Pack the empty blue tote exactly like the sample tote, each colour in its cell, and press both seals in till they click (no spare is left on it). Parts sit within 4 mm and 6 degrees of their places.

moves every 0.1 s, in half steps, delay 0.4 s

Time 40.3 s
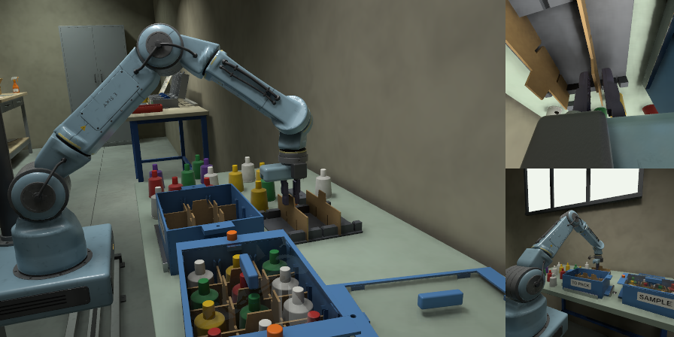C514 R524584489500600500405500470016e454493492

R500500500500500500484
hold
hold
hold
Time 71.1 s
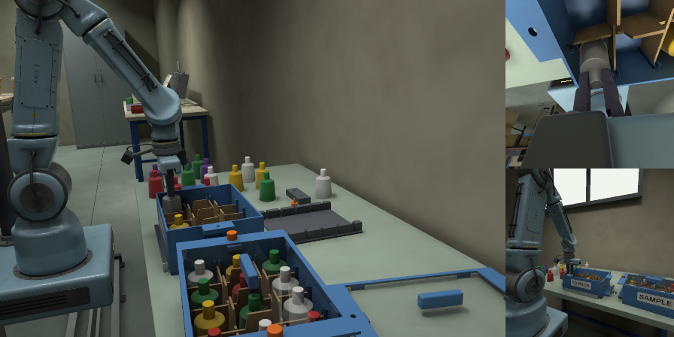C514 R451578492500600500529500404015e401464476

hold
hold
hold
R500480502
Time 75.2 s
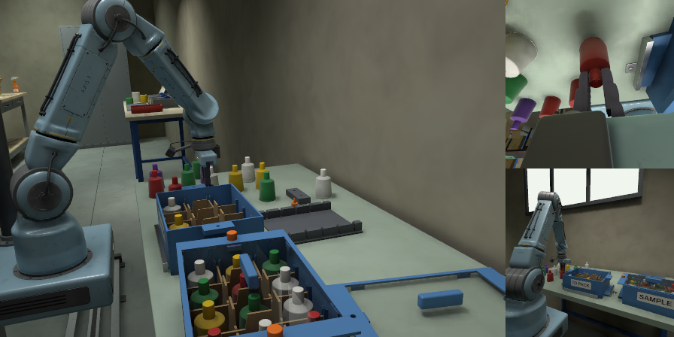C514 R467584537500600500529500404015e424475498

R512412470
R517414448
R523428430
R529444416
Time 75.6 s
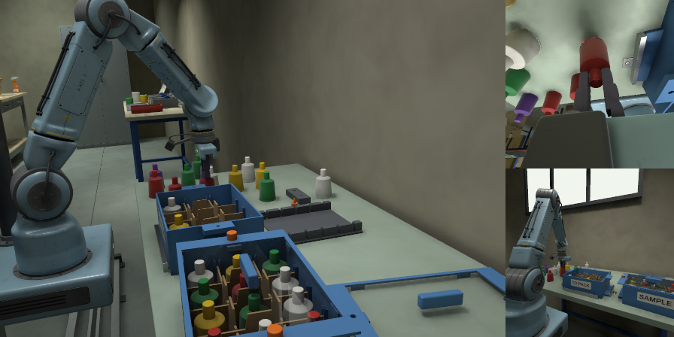C514 R467577536500600500529500404015e422473495

R531458410
R532472403
R534480399
R534488397
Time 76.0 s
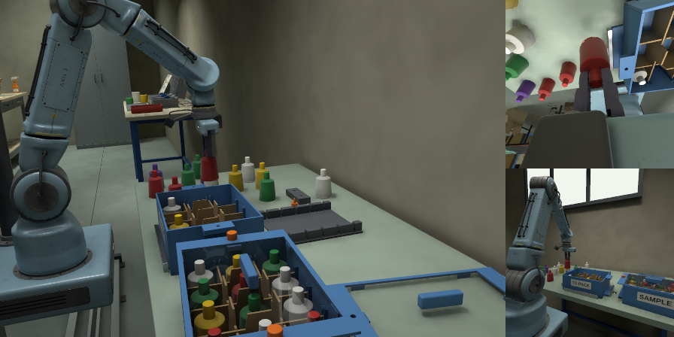C514 R471559524500600500529500404015e413468486

R534494397498500500500
R534498399
R534500397
R534502397
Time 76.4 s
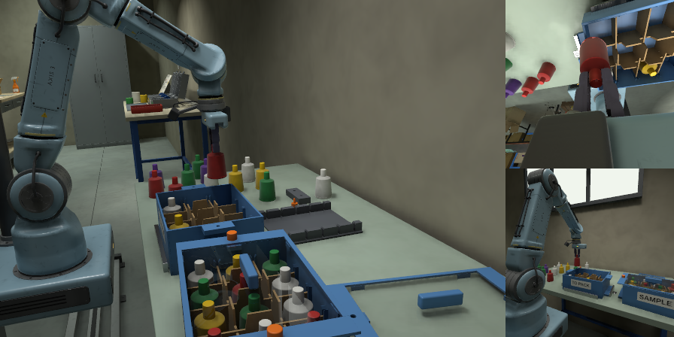C514 R477554505500600501529501404015e409466479

R534504397
R532508401
R531512408
R523518430
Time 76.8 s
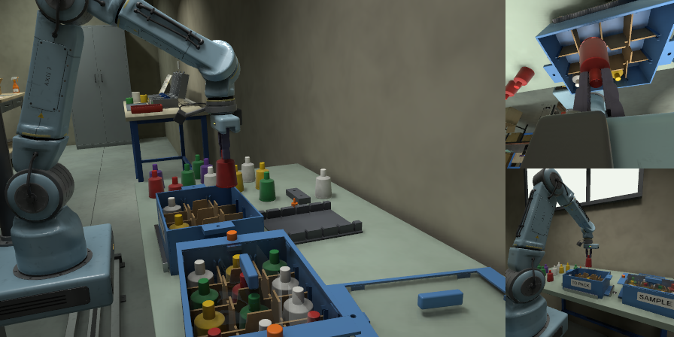C514 R486553480500600500529500404015e412466474

R513522458
R506514480
hold
hold
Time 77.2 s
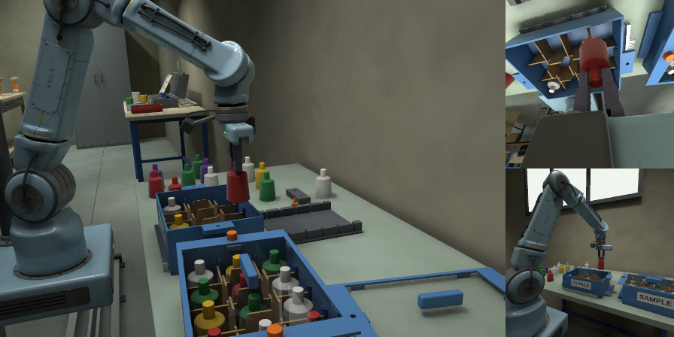C514 R492555461500600500529500404015e419469469

hold
R502512502
R504528504
R504548504
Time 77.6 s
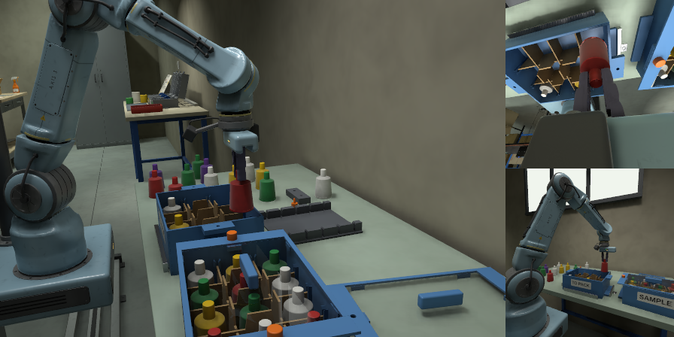C514 R494558455500600500529500404015e422470467

R502560502
R500568500
R500572500
R500560500500500500500
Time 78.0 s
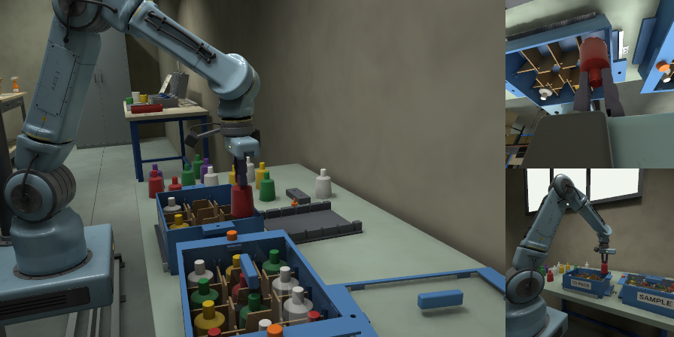C514 R495562456500600500529500404015e424470467

R500544500
R500528500
R500518500500500500510
R498510500500500500508
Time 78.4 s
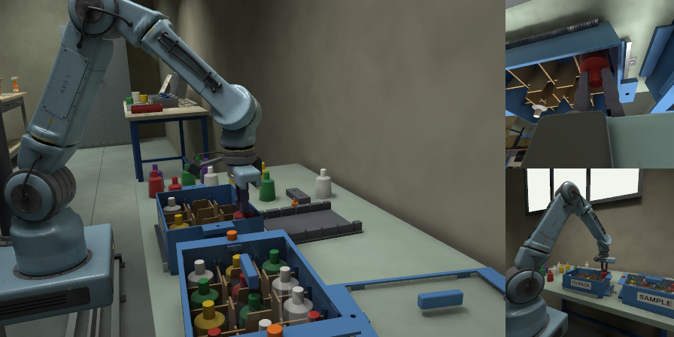C514 R495577456500600500529500404015e431474467

hold
hold
hold
hold
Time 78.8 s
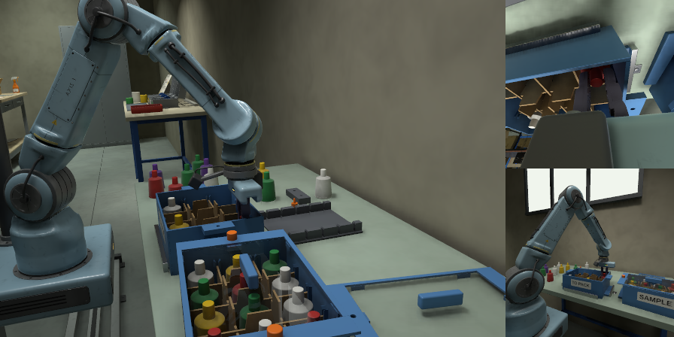C514 R495583456500600500529500404023e435476466

R500478504
R498454508
R490428516
R484414528
R471422550
R457444573500500500507
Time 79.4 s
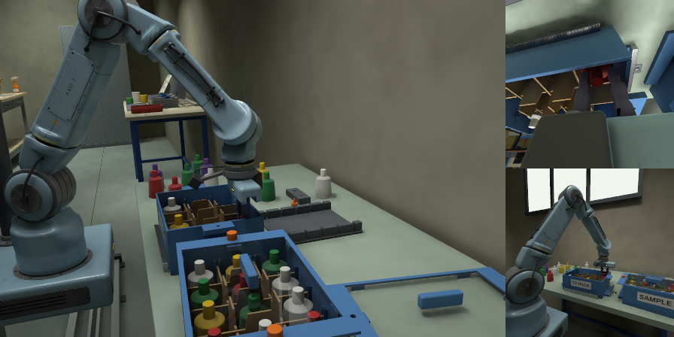C514 R495581456500600500529500404024e434476467

R449470587
R447490591
R445506595
R444514595
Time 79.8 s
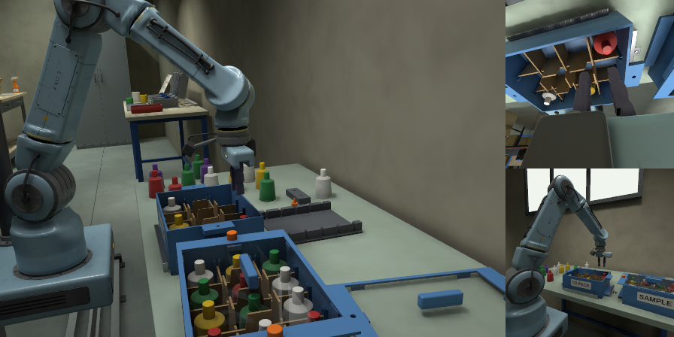C514 R492566461501600500529500404024e422470470

R445516593
R445518593
R445518593
R446516595
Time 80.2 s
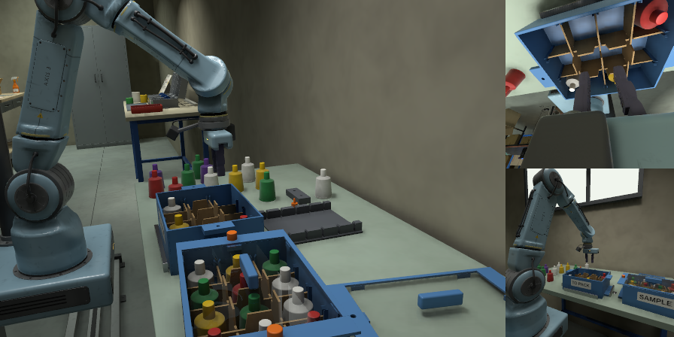C514 R479561483501600500529500404031e411466474

R446516595
R445518593
R445518593
R445516593502500500500
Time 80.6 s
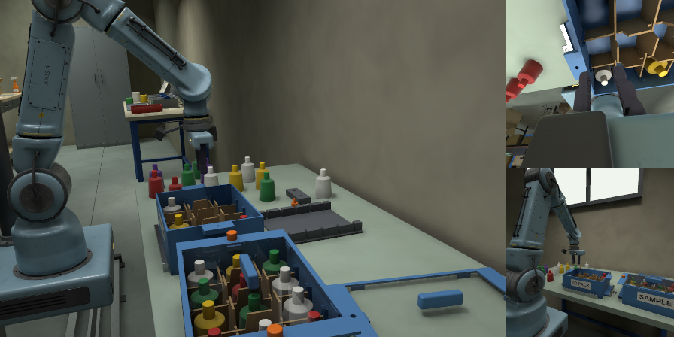C514 R467565503500600500529499404031e406465478

R447516593
R449516589
R461512569
R473508546
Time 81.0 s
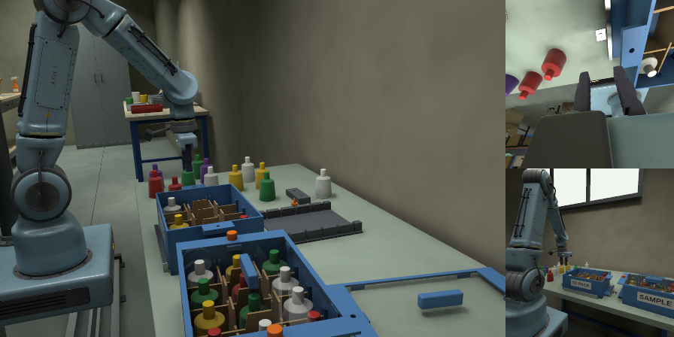C514 R455569523500600499529499404031e406466484

R486504524
hold
hold
hold
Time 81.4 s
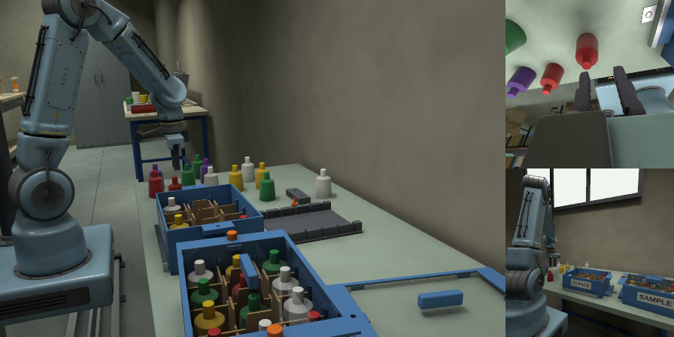C514 R445572540500600500529500404030e407467492

R500516498
R500532498
R500544498
R500546498
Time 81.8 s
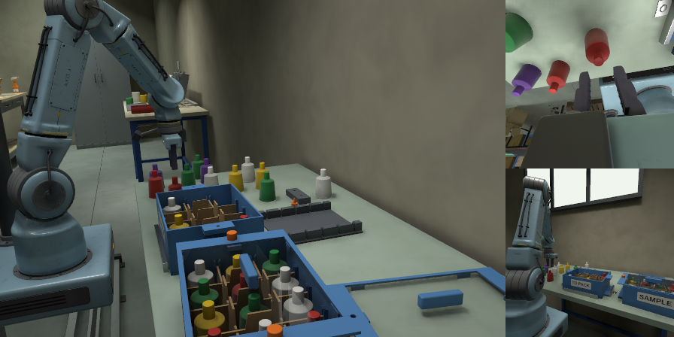C514 R443573544500600500529500404031e408468493

R500534494
R502518492
R502506492
hold
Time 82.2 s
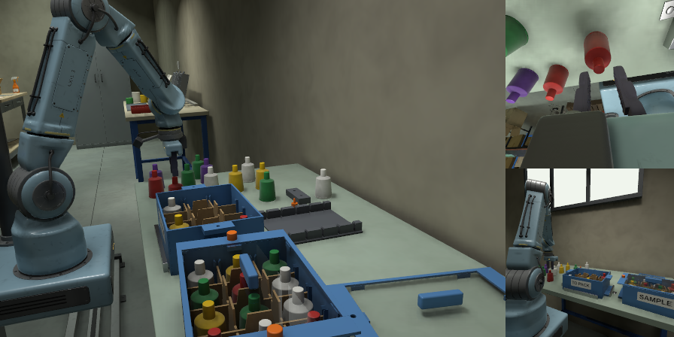C514 R443579544500600500529500404031e411469496

hold
R500500500500500500470
hold
hold
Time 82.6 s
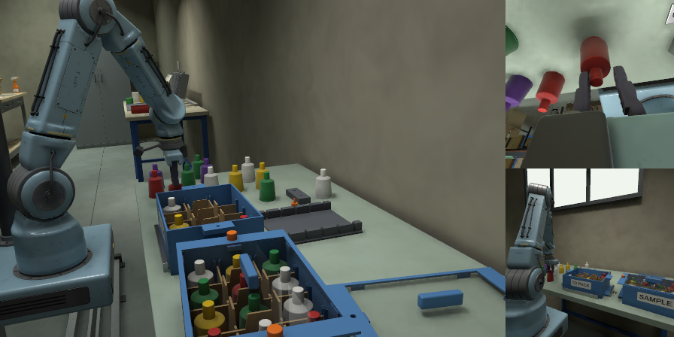C514 R443583543500600500529500404031e413471498

hold
hold
hold
hold
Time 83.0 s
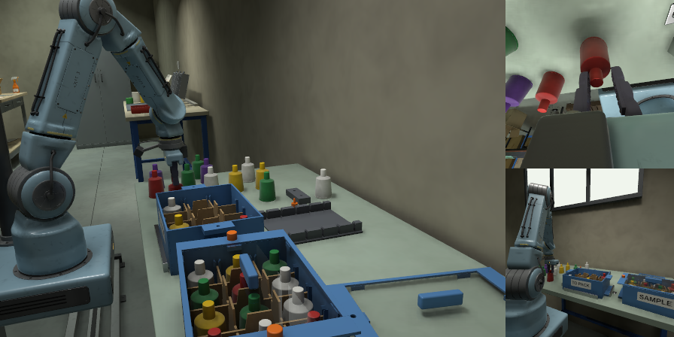C514 R443584543500600500529500404028e413471498

hold
R500478500
R502452496
R508426482
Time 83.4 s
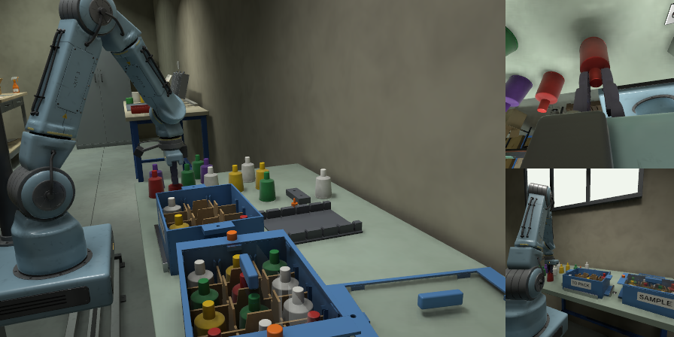C514 R443584543500600500529500404015e413471498

R515412468
R525416444
R533432425
R539454411
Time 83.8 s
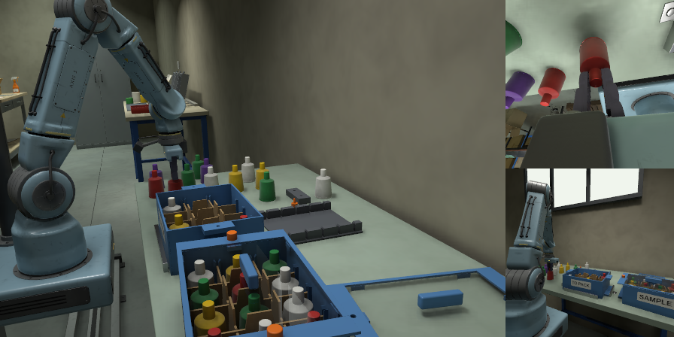C514 R443578542500600500529500404015e410469495

R542472403
R544486399
R544494399
R544498399498500500500
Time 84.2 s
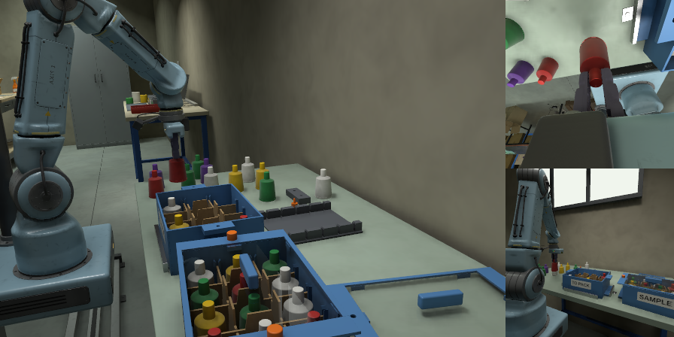C514 R448561531500600500529500404015e400465483

R546500399
R544502399
R542502403
R533500425
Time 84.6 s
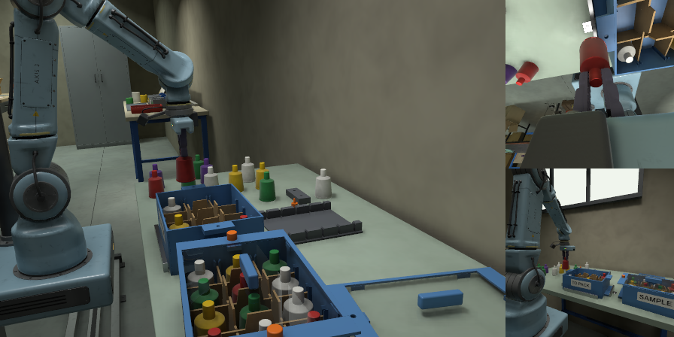C514 R457557510500600501529501404015e396463477

R523500450
R510500476
R504500492
hold
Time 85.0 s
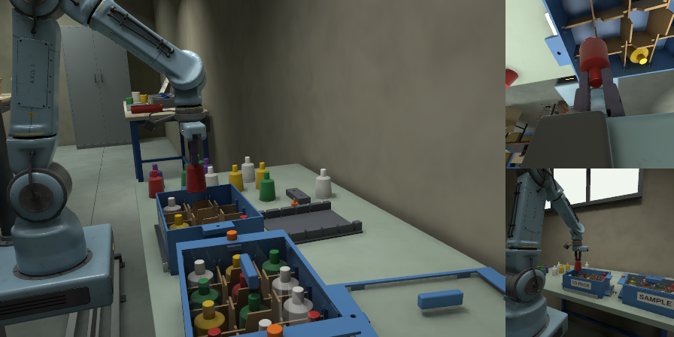C514 R466557491500600500529500404015e399464474

hold
R500514500
R498530500
R498546500
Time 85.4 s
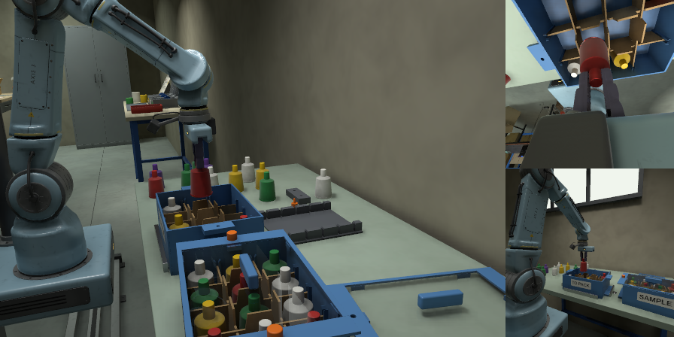C514 R470557481500600500529500404015e401464473

R500558500
R500570502
R500572502
R498560500
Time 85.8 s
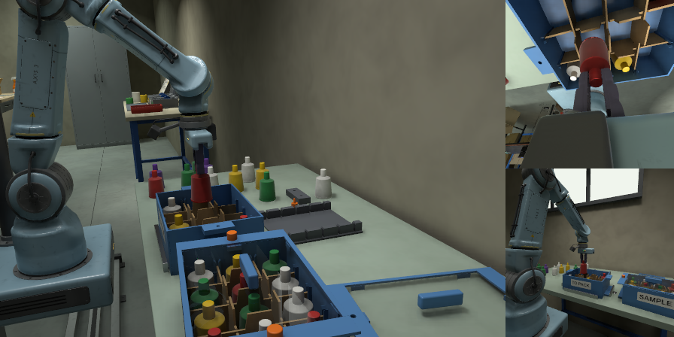C514 R470562481500600500529500404015e402464474

R500542500
R500528500
R500520500500500500510
R500510500500500500508
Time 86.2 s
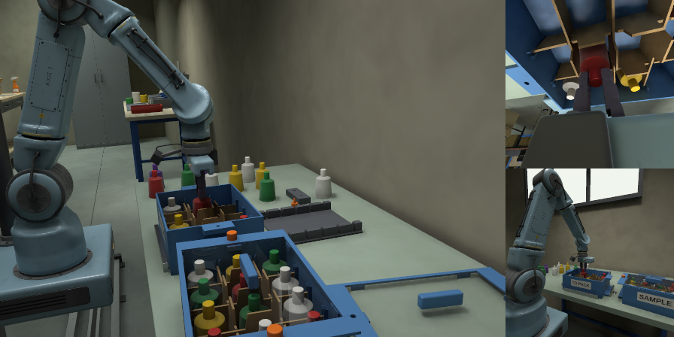C514 R470577481500600500529500404015e412467476

R500502500
hold
hold
hold
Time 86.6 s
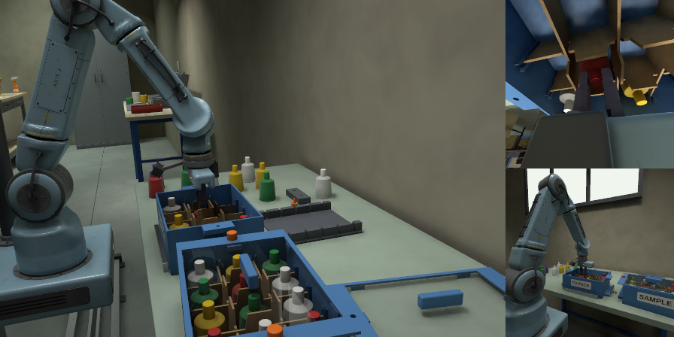C514 R470583481500600500529500404018e418468477

R500482502
R500460508
R508438522
R523430540500500500507
R537442559
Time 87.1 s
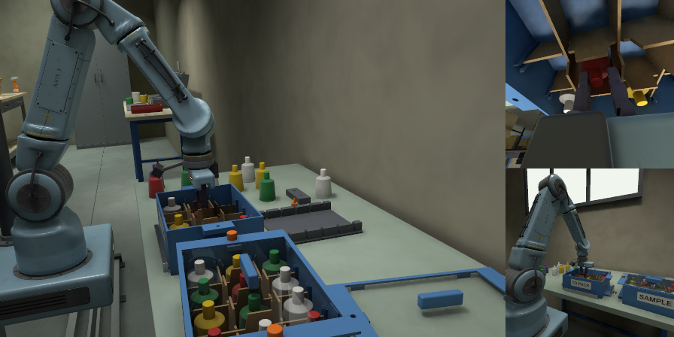C514 R470583481500600500529500404023e418469477

R545462577
R551482585
R553492587
R553502591
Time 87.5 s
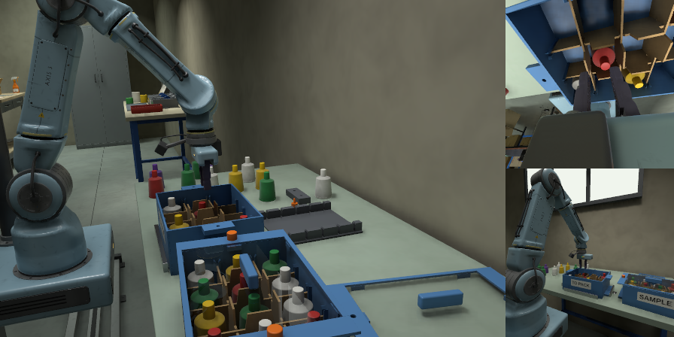C514 R473569488501600500529500404030e411466476

R551506589
R551508587
R553512589
R553514589
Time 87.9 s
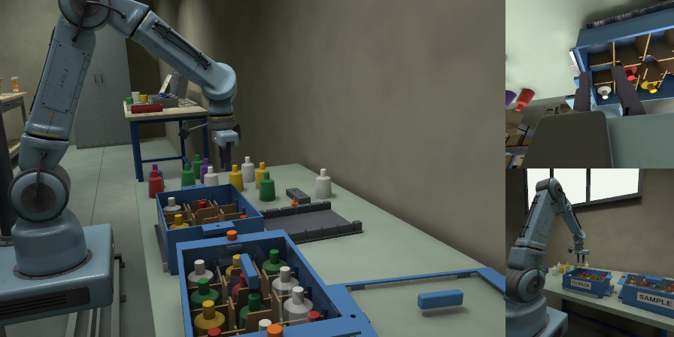C514 R484565506500600500529500404030e418469483

R551514587
R551514585
R549516581
R537518561
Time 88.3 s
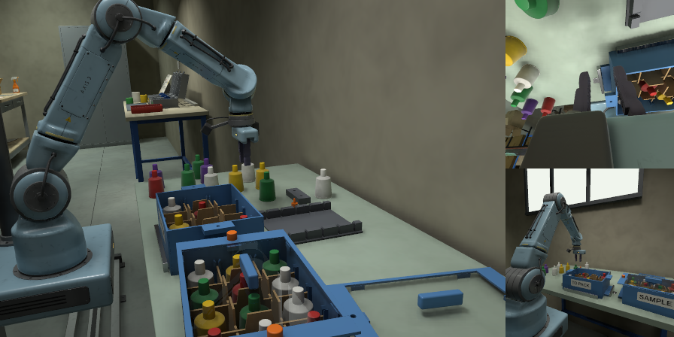C514 R496567526500600500530500404030e430476493

R523516538
R510510518
hold
hold
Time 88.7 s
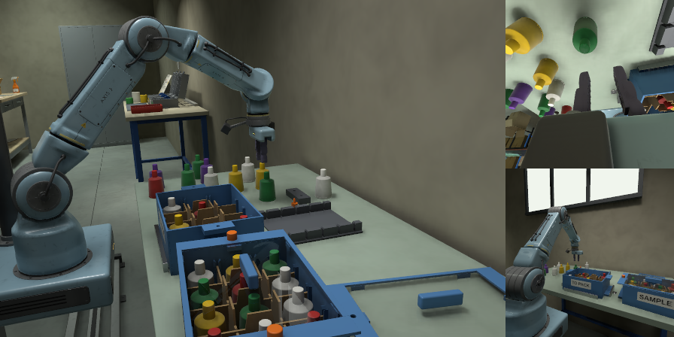C514 R505570542500600500530500404030e441487504

hold
R500516500
R502534500
R502546500
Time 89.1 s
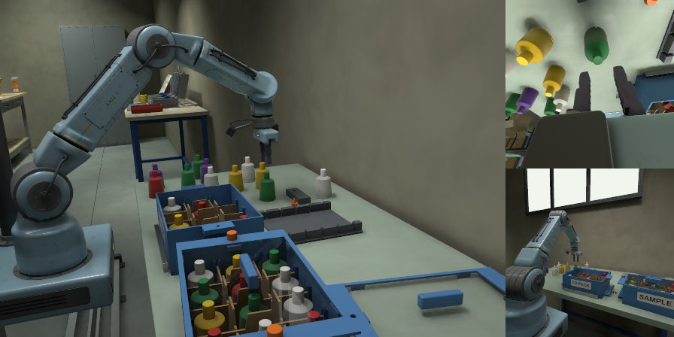C514 R508572547500600500530500404030e444491507

R500548498
R502536496
R504520492
hold
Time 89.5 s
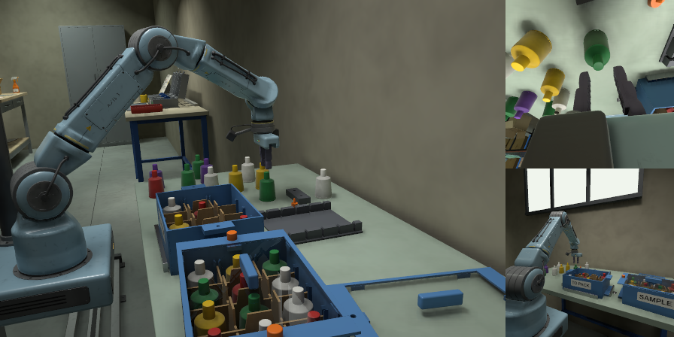C514 R509577547500600500530500404030e445492508

hold
R500500500500500500470
hold
hold
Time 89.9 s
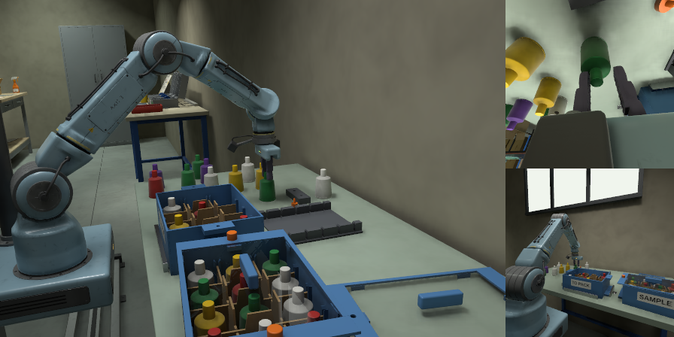C514 R509584546500600500529500404030e447494509

hold
hold
hold
hold
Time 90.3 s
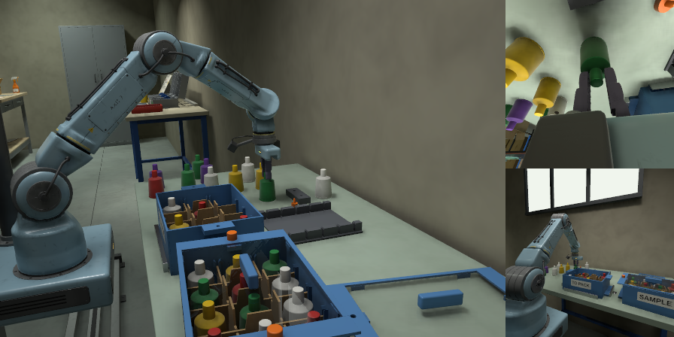C514 R509584546500600500529500404016e447494509

hold
R498478498
R494456492
R484436472
R471428452
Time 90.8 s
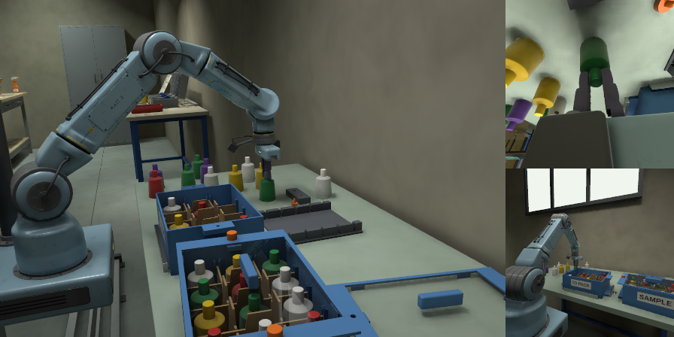C514 R509584546500600500529500404015e447494509

R459430435
R453442425
R449450421
R447456417
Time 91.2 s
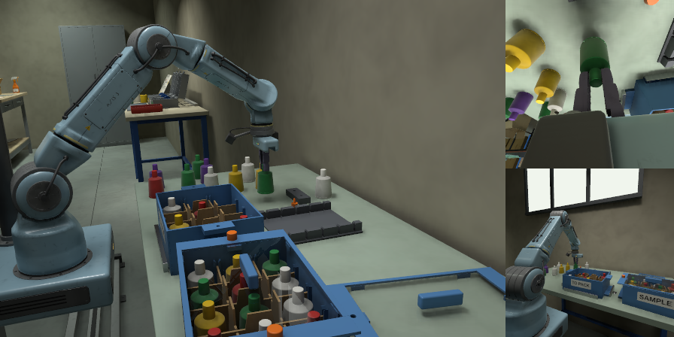C514 R507575544500600500529500404015e444489506

R447460415
R447464415
R447474415
R447486419
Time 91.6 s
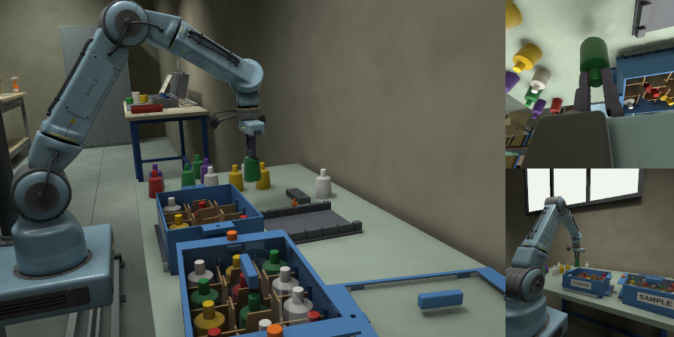C514 R498562528500600500529500404015e431477494

R461506441
R479522466
R494520488
R498506496
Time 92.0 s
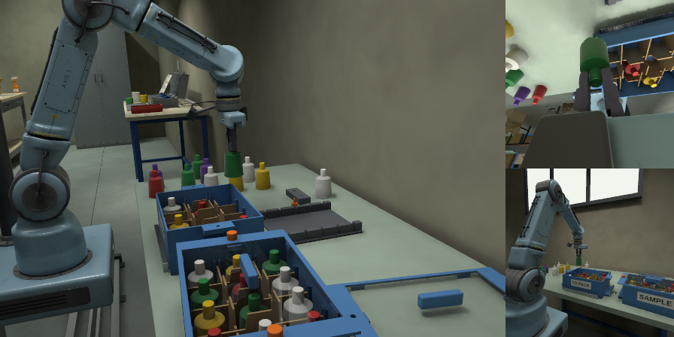C514 R486554510501600500529500404015e416469483

hold
hold
R500514500
R500530502
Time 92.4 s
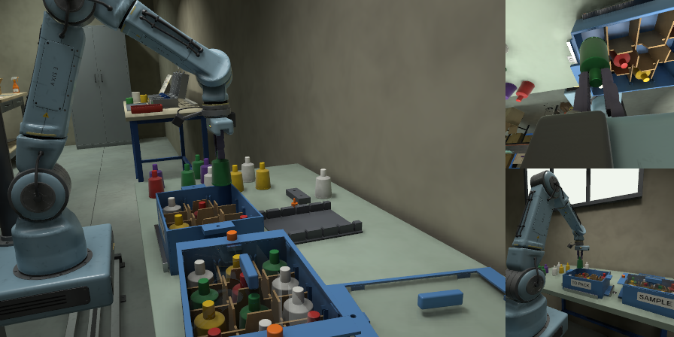C514 R480557501500600500529500404015e412467480

R500548502
R500560502
R500568500
R500572500
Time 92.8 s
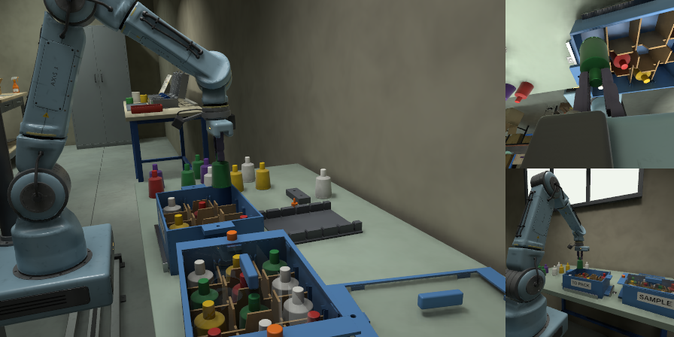C514 R480558501500600500530500404015e412467480

R500560500
R500544500
R500530500
R500520500500500500510
